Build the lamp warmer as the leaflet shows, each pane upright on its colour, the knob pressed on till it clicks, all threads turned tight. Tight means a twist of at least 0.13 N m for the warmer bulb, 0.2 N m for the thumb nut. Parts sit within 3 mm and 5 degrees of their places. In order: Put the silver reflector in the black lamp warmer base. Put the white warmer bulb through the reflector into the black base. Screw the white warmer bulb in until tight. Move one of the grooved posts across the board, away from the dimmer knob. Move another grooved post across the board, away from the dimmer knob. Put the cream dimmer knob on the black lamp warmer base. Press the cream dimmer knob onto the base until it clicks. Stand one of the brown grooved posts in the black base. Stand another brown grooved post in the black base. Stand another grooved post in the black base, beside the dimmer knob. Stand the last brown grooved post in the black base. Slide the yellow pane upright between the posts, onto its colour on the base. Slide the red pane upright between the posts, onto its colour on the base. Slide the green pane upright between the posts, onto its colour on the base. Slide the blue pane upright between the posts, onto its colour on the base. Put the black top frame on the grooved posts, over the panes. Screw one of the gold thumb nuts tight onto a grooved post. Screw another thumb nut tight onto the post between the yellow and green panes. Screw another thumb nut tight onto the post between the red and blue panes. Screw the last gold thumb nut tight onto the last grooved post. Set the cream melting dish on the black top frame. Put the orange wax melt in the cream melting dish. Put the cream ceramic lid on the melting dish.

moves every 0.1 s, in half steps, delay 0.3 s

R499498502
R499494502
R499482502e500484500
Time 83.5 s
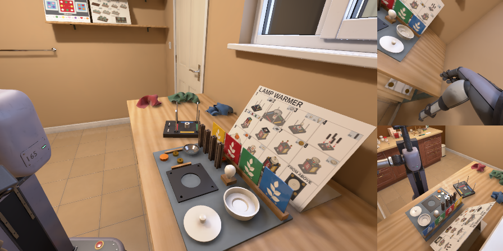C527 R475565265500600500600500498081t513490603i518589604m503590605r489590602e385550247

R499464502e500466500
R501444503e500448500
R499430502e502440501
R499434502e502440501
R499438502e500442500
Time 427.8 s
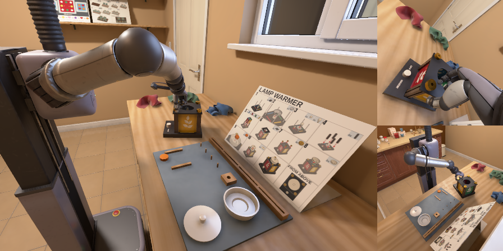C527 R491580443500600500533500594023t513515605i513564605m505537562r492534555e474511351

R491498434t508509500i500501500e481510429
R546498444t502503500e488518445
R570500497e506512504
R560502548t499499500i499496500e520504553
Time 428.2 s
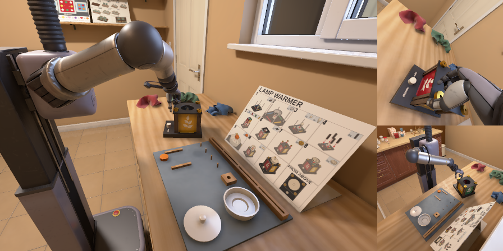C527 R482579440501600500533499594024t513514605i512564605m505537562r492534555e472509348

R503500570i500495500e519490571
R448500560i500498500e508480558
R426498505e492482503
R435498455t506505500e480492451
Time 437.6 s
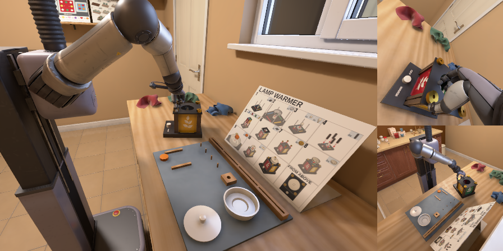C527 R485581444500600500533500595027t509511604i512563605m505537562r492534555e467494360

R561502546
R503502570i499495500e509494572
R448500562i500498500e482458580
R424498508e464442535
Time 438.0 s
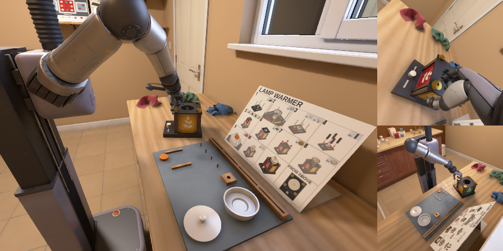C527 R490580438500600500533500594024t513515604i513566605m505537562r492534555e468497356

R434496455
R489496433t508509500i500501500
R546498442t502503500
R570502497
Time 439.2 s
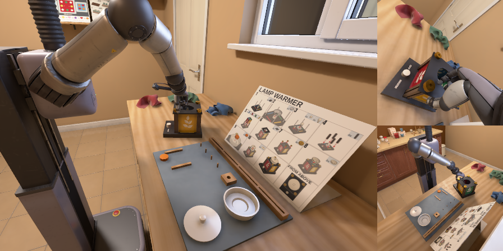C527 R491581439500600500533500594023t513514604i513564605m505537562r492534555e467495357

hold
hold
R508498523
R511498547
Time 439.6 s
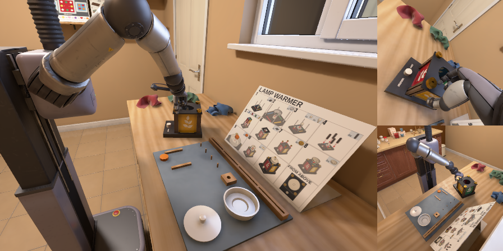C527 R491581438500600500533500594024t513514604i513564605m505537562r492534555e467495357

R480498560e497484562
R441498548e466446581
R426498497e442424554
R434498451t506505500e452442496
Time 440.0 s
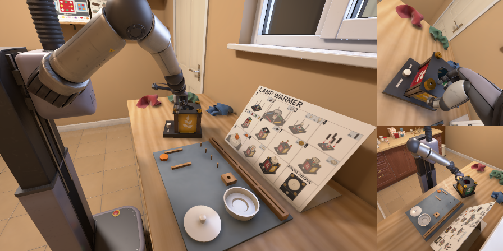C527 R492580442500600500533500594024t513514604i513564605m505537562r492534555e468495362

R485496435t508508500e484488443
R540498441t503503500e523544408
R567502485t500501500e544564441
R567504537i499496500e546560499
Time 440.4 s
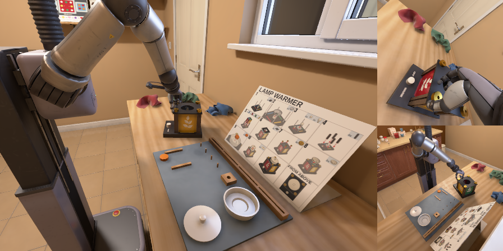C527 R482580441500600500533500595025t512513604i513564605m505537562r492534555e461486365

R519502567t499499500e520514555
R459498571e477458598
R426498525e436418589
R425498465t503502500e407400571
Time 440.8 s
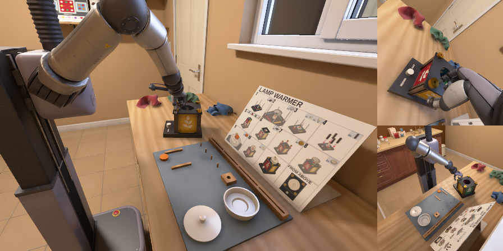C527 R492581439500600500533500594023t513515604i513565606m505537562r492534555e467495361

R461496439t510509501e449448494
R510498439t504505500e510516423
R549500456t501501500e554568386
R563502485t499500500i500501500e560580415
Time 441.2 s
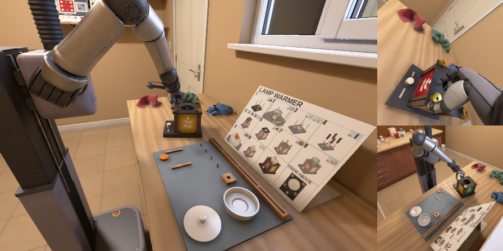C527 R483581443500600500532500595026t511512604i512564606m505537562r492534555e457482372

R564502527i499497499e551564480
R529502562i499493499e529528540
R473498574i500498500e487472591
R433498545e443428600
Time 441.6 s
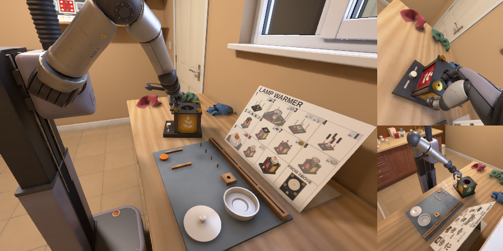C527 R489580437500600500533500595025t513515604i513567606m505537562r492534555e465492358

R424498481e415408574
R450498444t509507501e439438511
R501498436t505506500e501504430
R546500448t501502500e551566382
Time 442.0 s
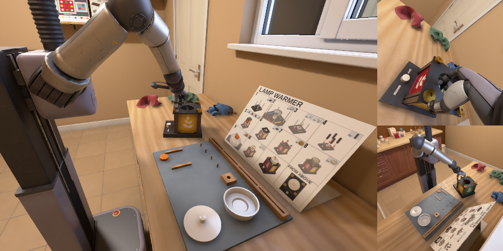C527 R486581445500600499532501595030t506508604i513564605m505537562r492534555e461486371

R560502476e561578399
R549502506e541554463
R516502529t500499500i499493499e515516515
R485498535e495486542
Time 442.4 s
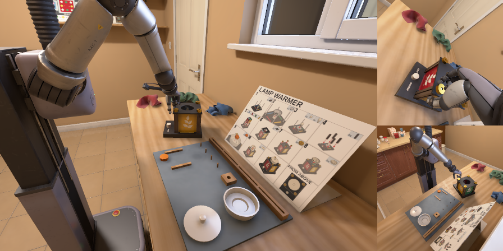C527 R485580437500600501532499595026t513515605i514570606m505537562r492534555e463489360

R474498528500494498500e501496520
R479498514500480498500i500501500e520534476
R492498503500476500500
R500500498500480500500
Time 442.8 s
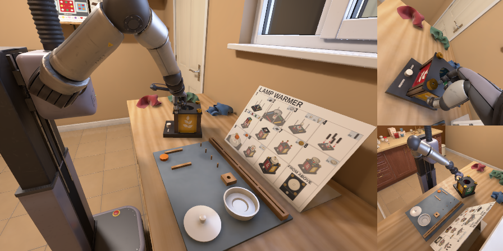C527 R488581440500600500533500595023t513515605i513563605m505537562r492534555e464491363

hold
R498498502500496500500
hold
hold
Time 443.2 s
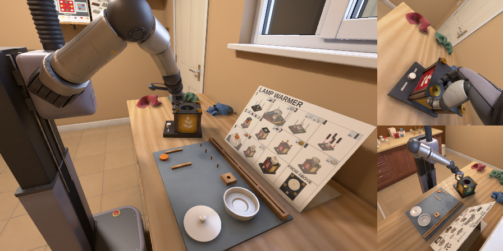C527 R487581441500600500522500598024t513514605i513564605m505537562r492534555e468498357

hold
R498500502500504500500t500504500i500497500
R498500504500506500500t500505500i500496500
R496500504500508500500t500505500i500496500
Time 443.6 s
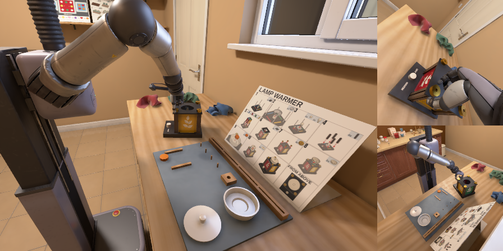C527 R487581441500600500521500598024t513514605i513564605m505537562r492534555e469498356

R498500502500508500500t500505500i500496500
R498500500500508500500t500504500i500496500
R498500500500508500500t500505500i500496500
R498500502500506500500t500505500i500496501
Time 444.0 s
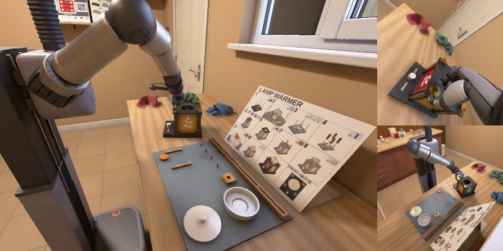C527 R487581441500600500524500597017t513519605i513560605m505537562r492534555e468496358

R498498502t499500500i500496501
Ri500495500
Rt500509498i501492498
Rt502524492i503481492m500500498r500500498
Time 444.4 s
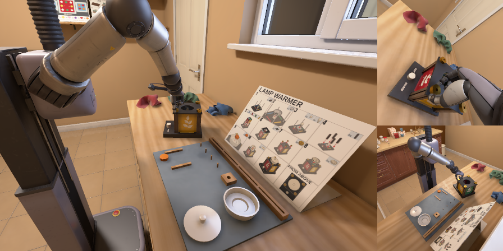C527 R487581441500600500528500596012t513522605i513556606m505537562r492534555e466493360

Rt504535484i506470484m500500497
Rt502525491i504478491m500500499
R498498502500496500500t500505499i501495499m500500501r500500501
R498498502500494500500t500497500i500502500r500500502
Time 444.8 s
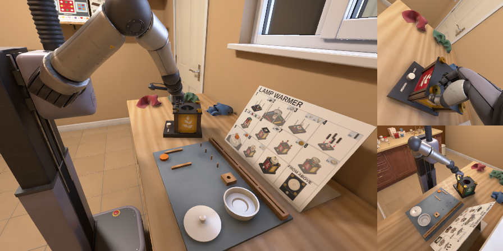C527 R487581441500600500528500596009t513524605i513554605m506537561r492534554e466493360

R498498502500490500500t500496500i499503500m500500502
R498498502500490500500t500496500i499504500m500500501
R498498502500488500500t500495500i500506500
R498498502500480498500t500494500i500508500
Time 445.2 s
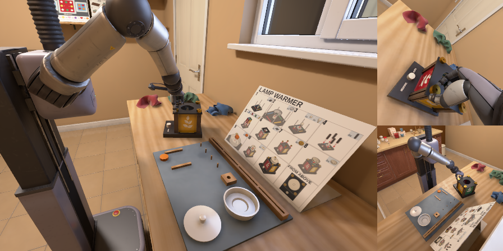C527 R487581441500600500527500596012t513521605i513555605m506537562r492534555e467495359

R498498502500454500500
R498500502500424500500t500498500i500503500
R500500500500400500500
R500500498500386500500
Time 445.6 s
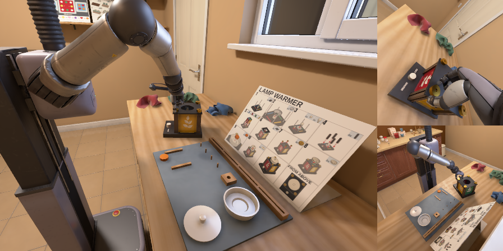C527 R487581441500600500518500598022t513516605i513563606m506537562r492534555e470501355

R498498500502380500500e533588536
R496498502502378502500
R496498502502378502500
R498498502500380502500
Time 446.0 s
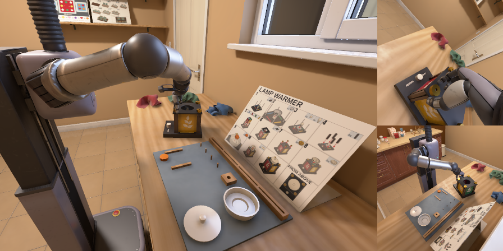C527 R487581441501600499467501594024t513514605i513564606m506537562r492534555e477519353

R496498502500384500500
R496498502500398500500
R496498502500430500500
hold
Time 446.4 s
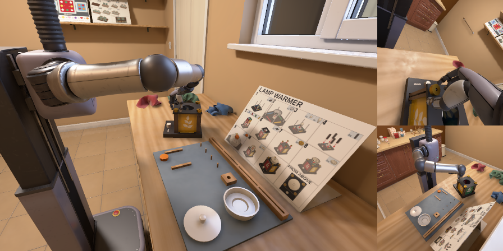C527 R487581441500600500415500553024t513514605i513564606m506537562r492534555e480526367

hold
hold
hold
hold
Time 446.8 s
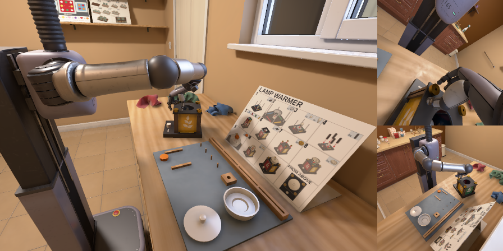C527 R487581441500600500402500518024t513514605i513564606m506537562r492534555e480526375

hold
R496498500500502500500t500506500i500495500e502508496
R496498500500506500500
R496500500500508500500t500506500i500494500
R498500500500510500500t500505500i500494500
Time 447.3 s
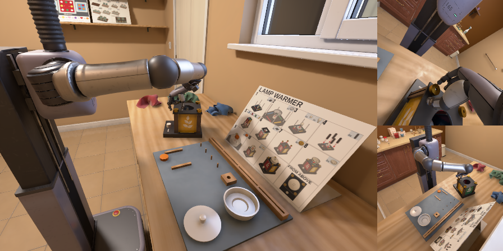C527 R487581441500600500402500518022t513516605i513563606m506537562r492534555e480527375

R498500500500510500500t500505500i500494500
R498498500500510500500t500500499i500494500
R498498500500520500500t500501499i500498499
R498498500500532500500t501515496i502486495m500499499r500500499
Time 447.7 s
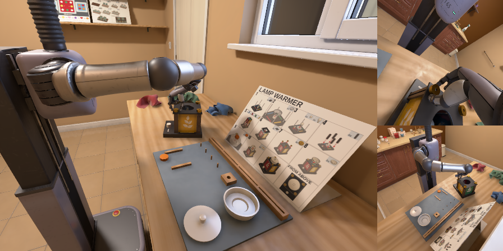C527 R487581441500600500403500522012t513522605i513556606m506537562r492534555e480527373

R498498500500542500500t503528490i505474489m500500497r500500497
R498498500500548500500t505535483i507467482
R498498502500548500500m500500497r500500498
R498498502500550500500m500500497r500500498
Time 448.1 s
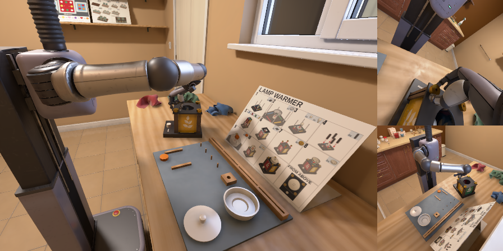C527 R487581441500600500407500536009t512524604i513554605m506537561r492534554e480527369

R496498502500548500500r500500498
R496498502500548498500m500500497r500500498
R496498502500548498500
R496498502500548500500m500500498r500501498e491492459
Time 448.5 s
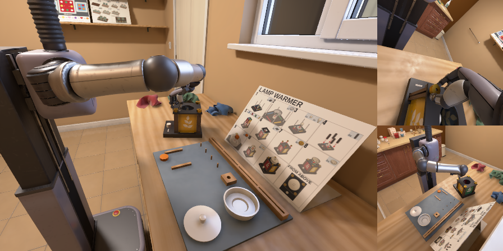C527 R487581441500600500420500560008t512524604i513553605m506537558r492534551e480525363

R496498502500548500500m500500498
R496498502500548500500
R498498502500548500500m500500498r500501498
R498498502502550500500
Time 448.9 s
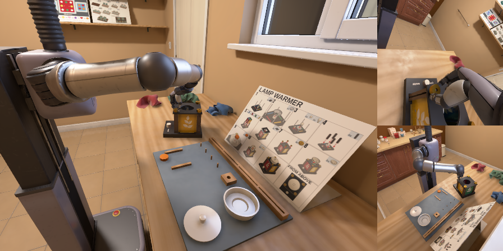C527 R487581441500600500439500579008t511524604i513553605m506537555r492535549e478523357

R498498502502550500500
R498498502500548500500t509534484m500501499
R498498502500548500500
R498498502500548500500
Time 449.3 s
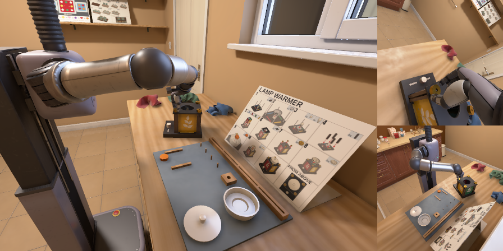C527 R487581441500600500462500593008t509524604i513553605m506537553r492536547e477520352

R498498502500548500500e483454491
R498498500500548500500t511535483i506469483
R498498502500550498500
R498498502500548498500e476430524
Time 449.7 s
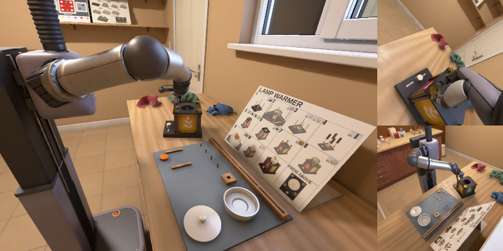C527 R487581441500600500488500599009t508524604i513553605m506538552r492536547e474513351

R498498502500540500500
R498498502500530500500t514534483
R500498500500522500500
R500498500498518500500t516534483
